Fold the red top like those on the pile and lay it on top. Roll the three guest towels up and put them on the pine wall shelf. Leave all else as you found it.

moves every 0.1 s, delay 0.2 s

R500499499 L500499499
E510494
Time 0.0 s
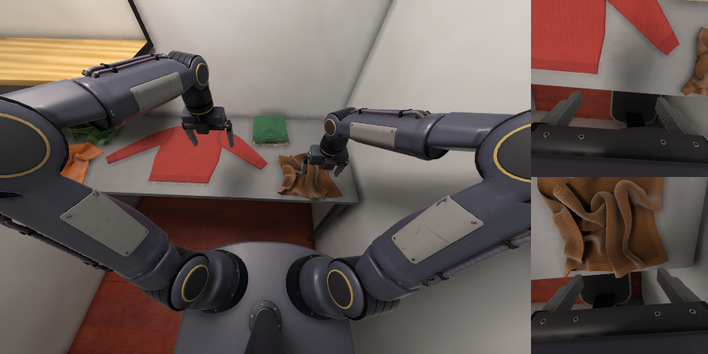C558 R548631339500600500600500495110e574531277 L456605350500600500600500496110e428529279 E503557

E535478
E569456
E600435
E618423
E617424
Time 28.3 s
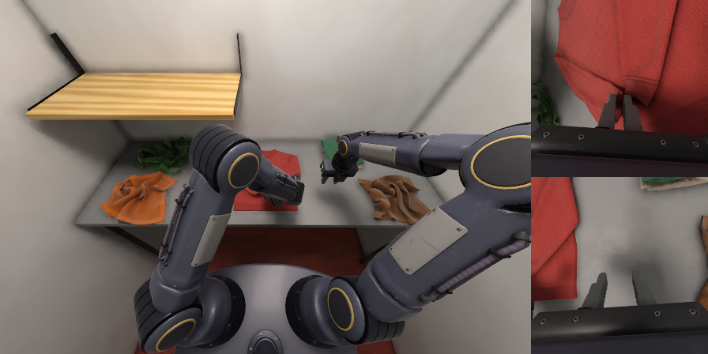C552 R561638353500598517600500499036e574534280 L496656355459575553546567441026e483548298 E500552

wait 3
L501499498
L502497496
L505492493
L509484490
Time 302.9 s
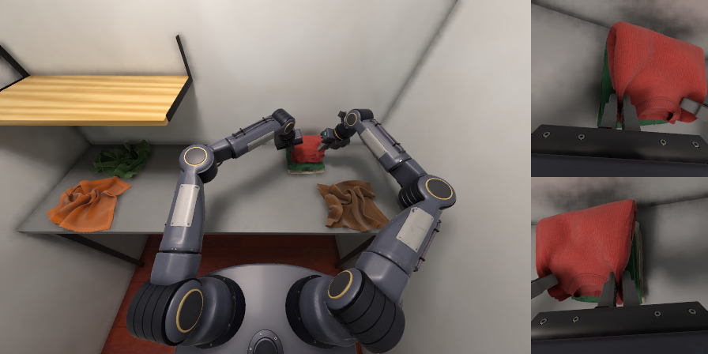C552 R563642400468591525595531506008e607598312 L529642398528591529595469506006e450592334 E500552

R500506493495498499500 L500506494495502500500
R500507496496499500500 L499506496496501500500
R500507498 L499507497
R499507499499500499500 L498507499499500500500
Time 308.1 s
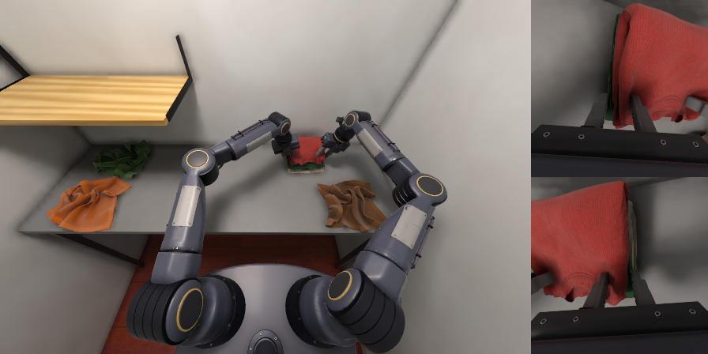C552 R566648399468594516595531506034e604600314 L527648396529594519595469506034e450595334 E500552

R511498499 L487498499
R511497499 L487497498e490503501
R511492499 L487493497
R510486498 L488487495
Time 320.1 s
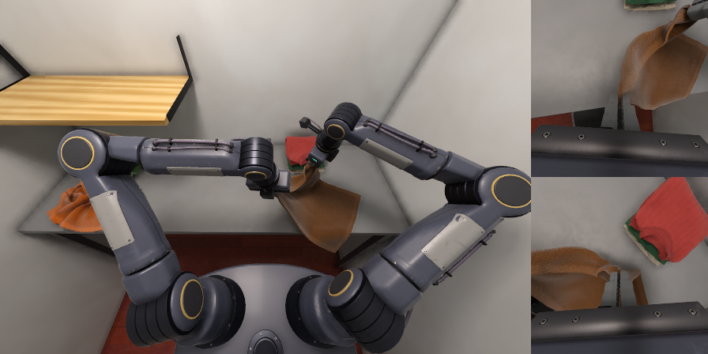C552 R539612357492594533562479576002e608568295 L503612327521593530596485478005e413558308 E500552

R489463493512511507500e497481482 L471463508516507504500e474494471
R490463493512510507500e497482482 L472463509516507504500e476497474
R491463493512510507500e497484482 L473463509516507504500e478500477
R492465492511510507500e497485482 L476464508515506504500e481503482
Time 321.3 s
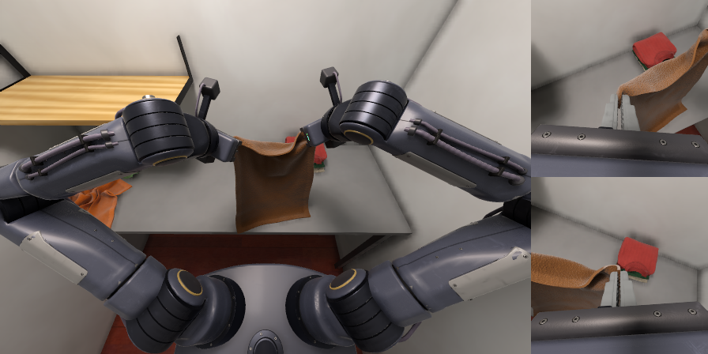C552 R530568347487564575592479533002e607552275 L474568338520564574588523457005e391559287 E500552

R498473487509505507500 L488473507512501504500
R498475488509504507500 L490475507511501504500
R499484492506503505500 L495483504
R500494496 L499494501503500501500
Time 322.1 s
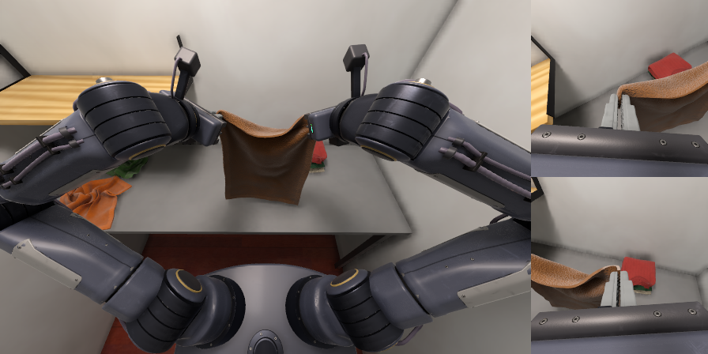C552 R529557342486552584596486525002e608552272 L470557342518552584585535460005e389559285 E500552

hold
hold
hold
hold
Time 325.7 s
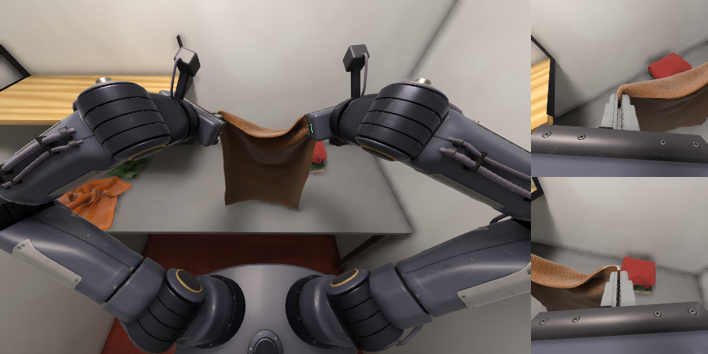C552 R529558342486553584596486525002e608552272 L469557342517552583585535460005e389559284 E500552

B482546501
B481549501
B483543501
B488530501
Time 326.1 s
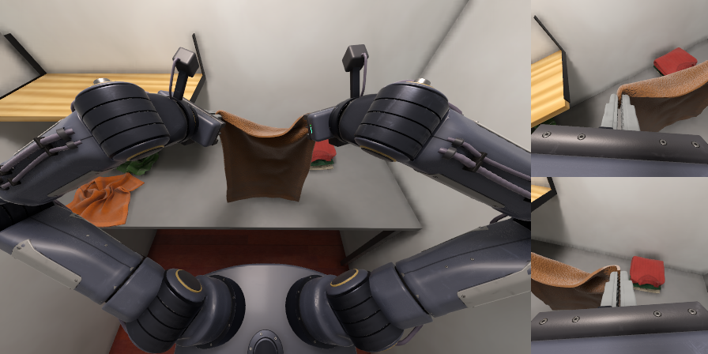C552 R529557341486552584596485525002e611552273 L470557342518552584585534461005e392559286 E500552

hold
hold
hold
hold
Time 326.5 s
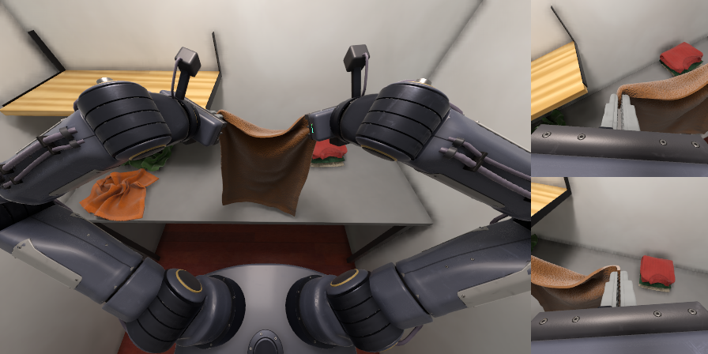C552 R529557342486552584596485525002e609552273 L470557342518552584585534460005e390559285 E500552

hold
hold
hold
hold
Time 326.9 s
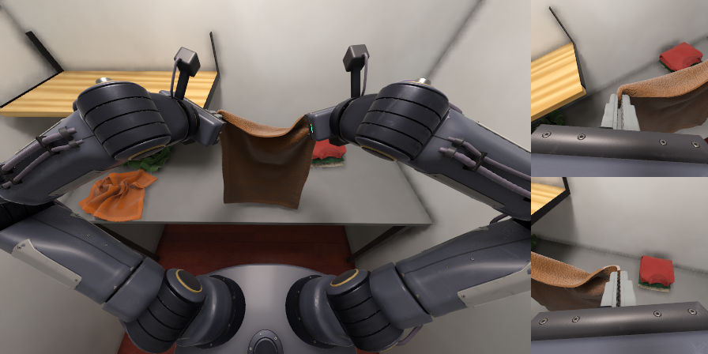C552 R529557342486553584596485525002e608552272 L470557342518552584585535460005e389559285 E500552

hold
R504500485499502498500 L496500485499499501500
R508501473498504497500 L492502474498497501500
R509503470497505496500 L490503472497496501500
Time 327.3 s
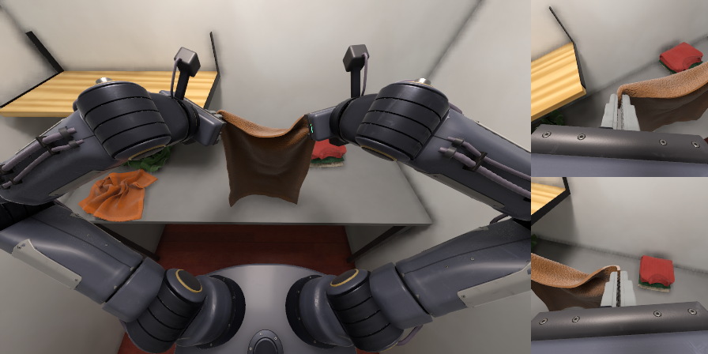C552 R530558338488553584596484524002e608552272 L469558338516553583585535461005e389559284 E500552

R507506478497504496500 L492505480497496502500
R505508487497504496500 L494508488496495502500
R504509493497504496500 L496510493497495502500
R503514503497504495500 L498514502497495502500
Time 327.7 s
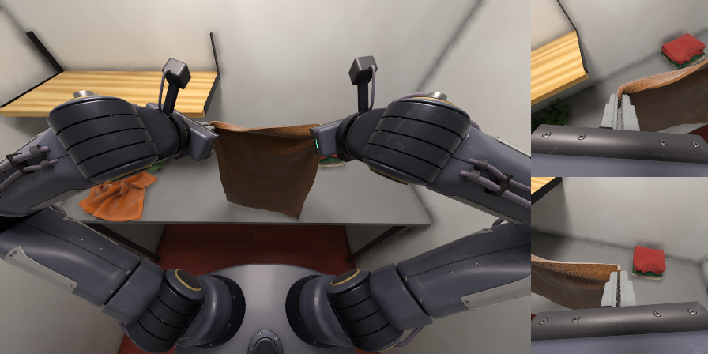C552 R532560331495557582596480519002e608552270 L466560332511556582587535464005e388558281 E500552

R501519512497504495500 L499519512497496502500
R500525520497504496500 L500524521497496502500
R500529526497504496500 L500529526497496501500
R501530528498503497500 L500530528498496501500
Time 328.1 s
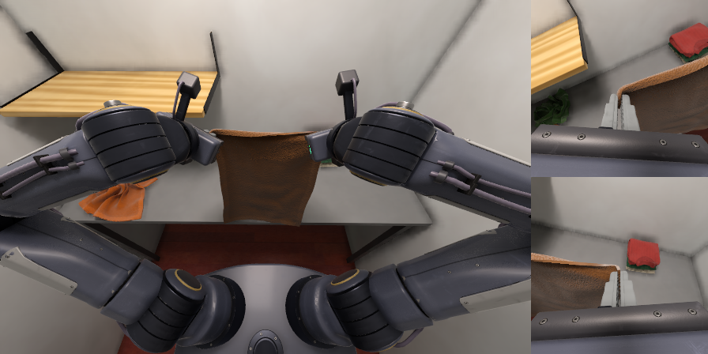C552 R533569337504561579596475514002e605548268 L465569337504561579588536469005e389557280 E500552

R500529527498502497500 L500530527498497501500
R500529527498502497500e475480489 L500529527498498501500e505501510
R500529528 L500528527499498501500e505502513
R501527527499502498500e476485502 L500527527499498501500e506503515
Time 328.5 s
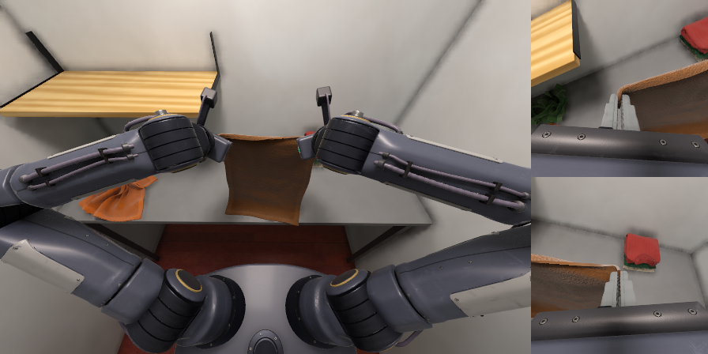C552 R533581348510563577595471512002e596541265 L465581349500563577589536471005e391556282 E500552

R501524525e489498522 L501525525499498501500
R501525526499501498500e500510539 L501526526499498501500
R501529530499502498500e504518550 L500529530499498501500
R500533533499502498500e503522554 L500532534499498501500
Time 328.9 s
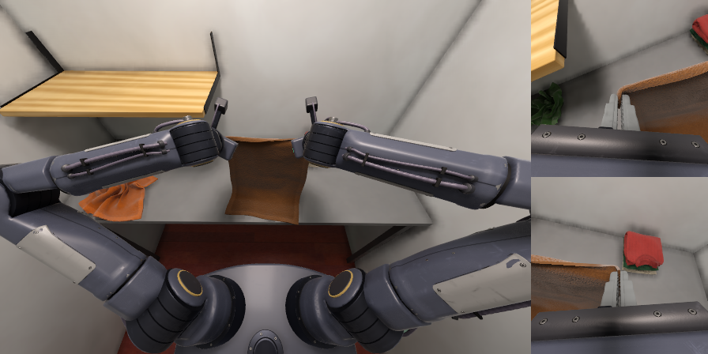C552 R533592360513564576594469511002e591538272 L466592360496565576589537473005e393557289 E500552

R500534534499502498500e500524550 L500533535499498501500
R500534535499501498500e497525548 L501534536
R501534536499501497500e496526544 L500535536499498500500
R501533536499501498500e494526540 L500534536499498501500
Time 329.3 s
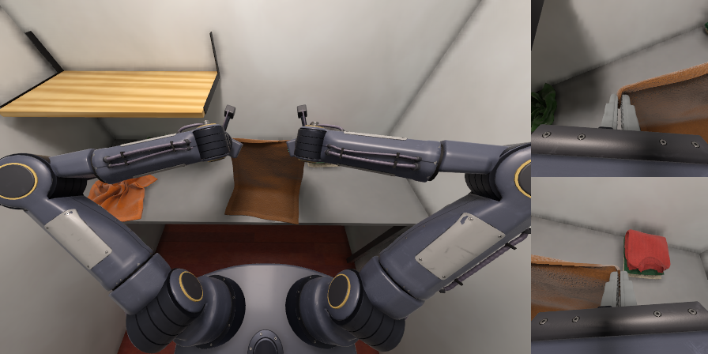C552 R533606374516565574594466510002e591548292 L466606374494566575589537474005e396564299 E500552

R501534536499502498500e492528537 L500534536
R500533535e491528534 L500533535500499501500
R500533535499501498500e491529532 L500533536499498500500
R501531534499501498500 L500531535
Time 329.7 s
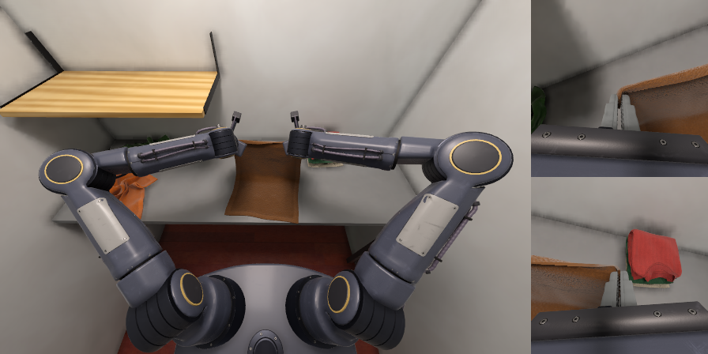C552 R533620388519566573593464508002e588559307 L466620389492567574589538476005e400573310 E500552

R501531534 L500532534500499501500
R501531534500501499500 L500532534500499501500e514528521
R501530533500501499500 L500530533500498501500e514527519
R501528532500501498500 L500529532e515527518
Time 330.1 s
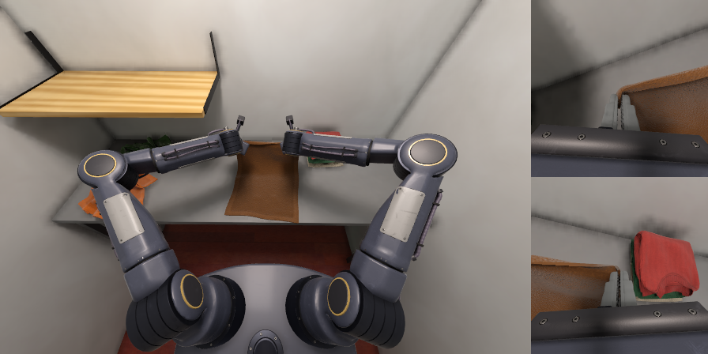C552 R533633403521567571592463508002e584570317 L466633403490568573590538477005e405583319 E500552

R501527530 L499527530500499501500
R501526529500501499500 L500526529499499501500
R501525528499501499500 L500525528
R501523527 L500524527
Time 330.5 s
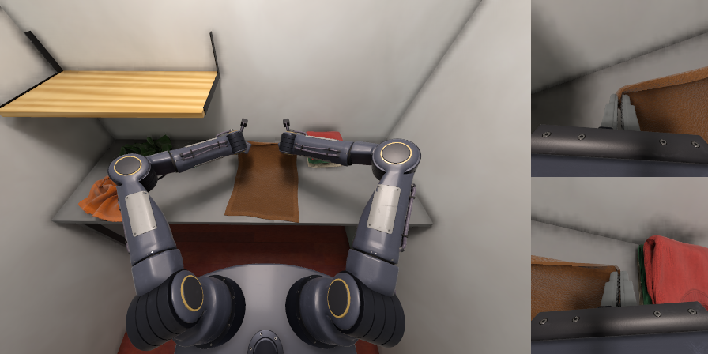C552 R533645415523567571592461507002e578580325 L466645415488569572590539478005e411592325 E500552

R501522526500501499500e485527513 L499524526500499501500
R502521524e485526512 L500522525
R501521523500501499500e484525510 L500521524
R501518521e484523509 L499518521
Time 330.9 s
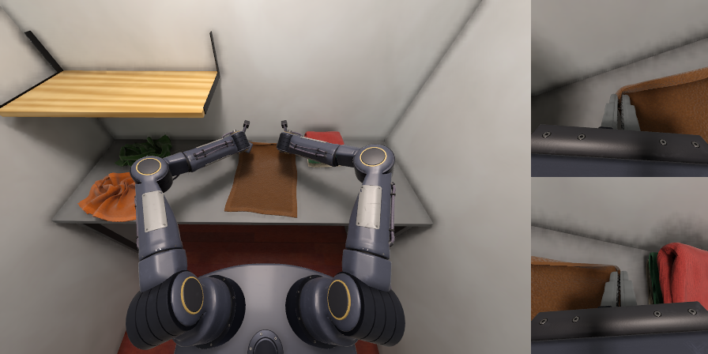C552 R533653424524567570592460507002e572589330 L466653425487569571589539478005e418599329 E500552

R501510512 L499510511500499500500
R501502504 L499503503
hold
hold
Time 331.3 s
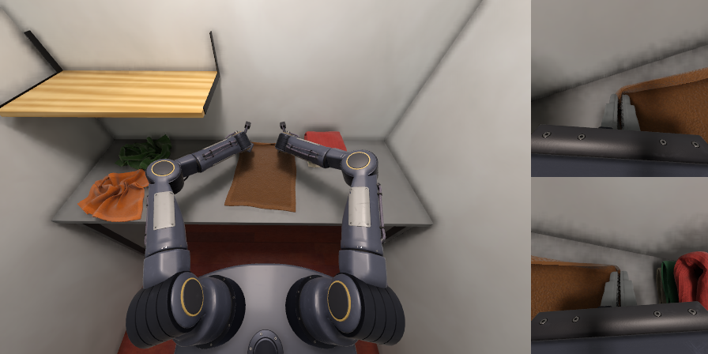C552 R533658430525567570591460506002e568595332 L466658430487569571590539479005e422604331 E500552

R501499500 L500499500
R501497502 L499497502
R501496504 L499496504
R502495505 L498495505
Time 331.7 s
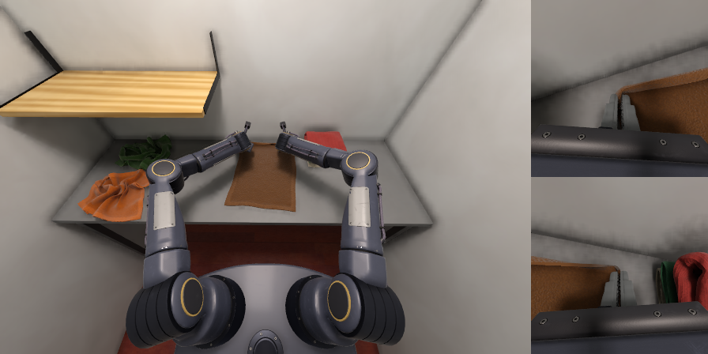C552 R534658431525567570591460506002e568595332 L466658431487569571590539479005e422604331 E500552

R502496504 L498495504
R503496503 L498496503
R503497502500500500519 L497497502500500500516
R504497502 L497498502
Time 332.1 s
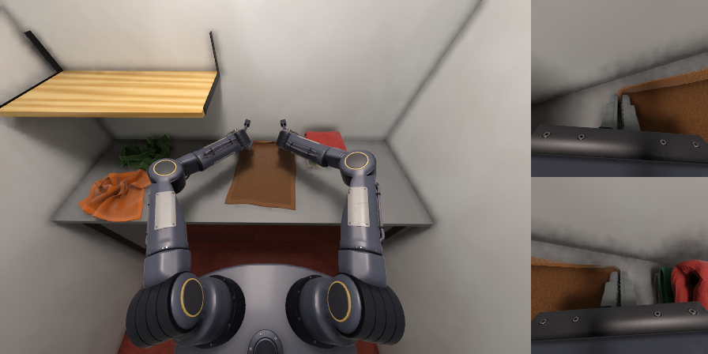C552 R534657432525567570591460507002e567595333 L466657433487569571590539479005e424603331 E500552

R505498502500500499529 L496497502501499501527
R505498501 L497497501501499501500
R502496500 L498496500
R499489498 L500490498
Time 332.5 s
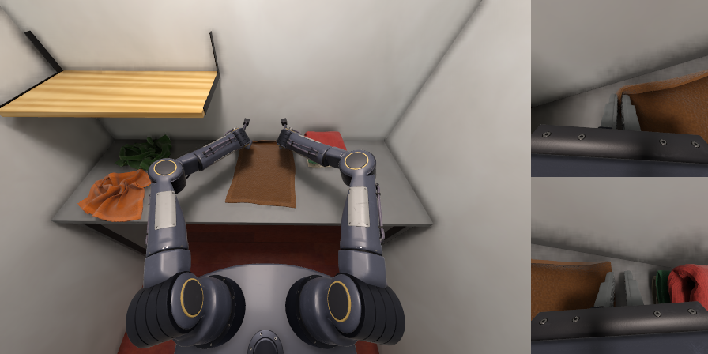C552 R535656433525568569591459507028e567596333 L464656434486569571589540479020e424603331 E500552

R497483496 L500484497e499495499
R496480494 L501479494e497492498
R495480492 L500480492500501500500e495492498
R495485487498495499500 L502485486498505502500e491491496
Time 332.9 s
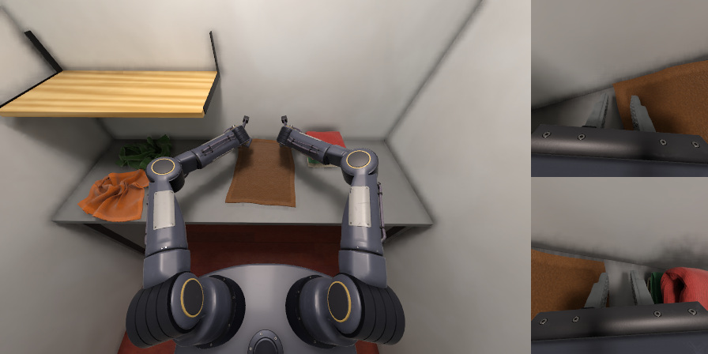C552 R534651432525567570591459507031e567592332 L464651433486569571589539479032e423601331 E500552

R494492480496489497500 L503492479496508504500e487492494
R495496470495485496500 L506496470495510504500
R494496462495485496500 L508496462495511504500
R495497455494485496500e527482484 L509497454496511505500e478486488
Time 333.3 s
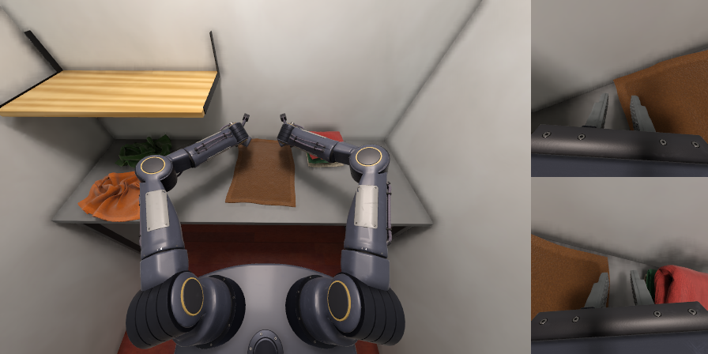C552 R532647425518570569588457520031e573586329 L466647425490571569585542469032e417596328 E500552

R494498450494485496500e526483483 L510497449496511505500e478486487
R494499448494486496500e524482482 L509499447495511505500e480487486
R494499446494486496500e521481481 L508499446495511505500e482486486
R494499449494486496500e517483482 L506499450495511504500e485487487
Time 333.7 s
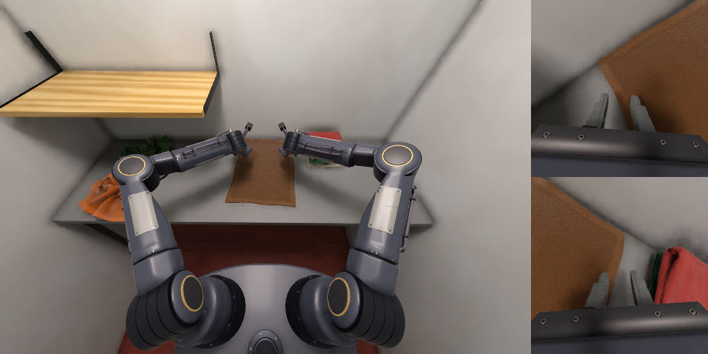C552 R530646405508574567579454541031e584578321 L469646406496575566576545453032e408590323 E500552

R493500452494485496500e515484483 L506500453495511504500e486487486
R492501455493485496500e512487485 L504501457493513504500e486489487
R492501458492486497500 L503501460493516504500e486491486
R492501461492487498500 L502501463493517504500e485493486
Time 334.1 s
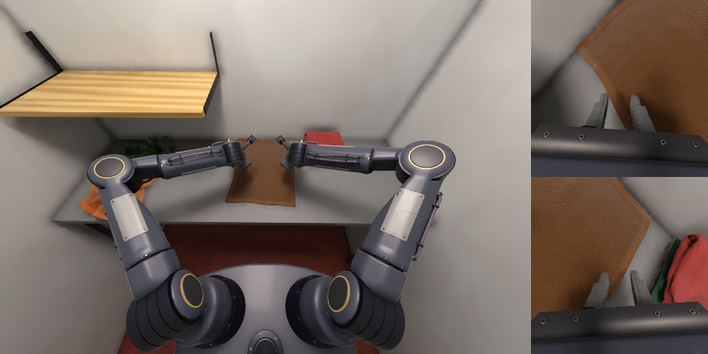C552 R527647384499580560564455562031e591571314 L472647385503580560562545436032e402585317 E500552

R491502461492488498500 L502502462492517504500e486493486
R490502462492488497500 L502502464492516503500e488494487
R490503462492487497500 L501503464492516503500e490495488
R489503463493487497500 L501503465493516504500e491497490
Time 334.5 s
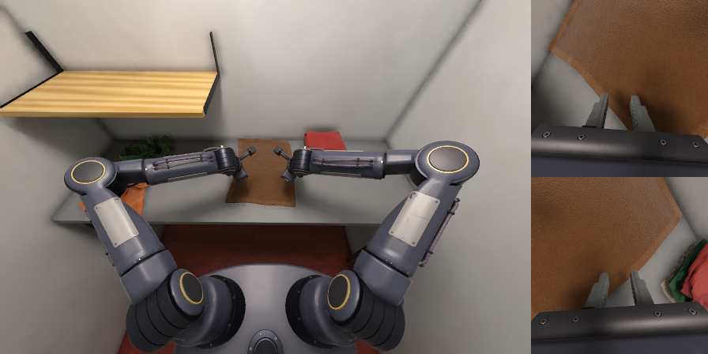C552 R523647370493586551552460575031e593567310 L472647372511586551545541421032e396581311 E500552

R489503463493487497500 L502503465493517504500e491499491
R488503463492487497500 L501504465493517503500
R488504464492487498500 L501504467492517503500
R488505465492487498500 L500504468492516504500
